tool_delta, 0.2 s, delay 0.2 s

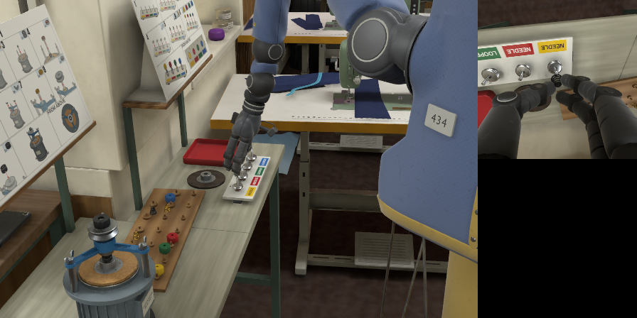R -43 838 1667, -30 95 -1, -36 -12 -93, 3, tips 0 -14 177, 15 14 179, -15 8 177. Base. Camera 936, -2 44 90, 100 4 0

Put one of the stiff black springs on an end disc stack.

R502499509500500500497t500504499i500493497m500499500 B500500500
